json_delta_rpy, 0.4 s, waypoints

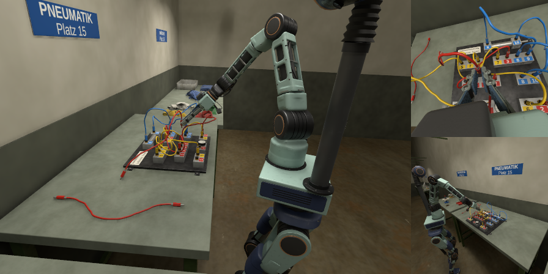R 546 -155 1073, 62 33 -71, 46 -89 -1, 12. Base. Camera 22 830 1445, 35 -86 -38, -92 -40 4

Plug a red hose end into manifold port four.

{"arm": {"position": {"x": -0.5, "y": 0.0, "z": -67.5}, "rotation": {"roll": 0.2, "pitch": 0.0, "yaw": 0.1}, "grip": 0.00}}
